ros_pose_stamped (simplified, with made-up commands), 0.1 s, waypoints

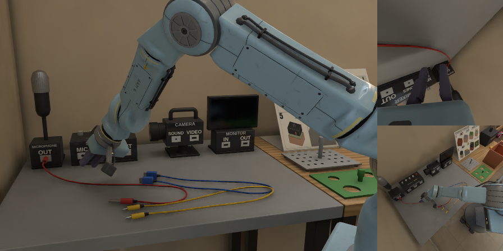R 760 66 69, 66 20 -72, 11 93 35, 23. Camera 62 598 372, 56 -79 -24, -82 -58 0
pose: {position: {x: 0.7603, y: 0.0657, z: 0.0694}, orientation: {x: 0.113, y: 0.921, z: 0.148, w: 0.343}}
gripper: {position: 0.0235}

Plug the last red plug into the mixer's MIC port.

pose: {position: {x: 0.6743, y: 0.0655, z: 0.0694}, orientation: {x: -0.105, y: 0.945, z: 0.104, w: 0.291}}
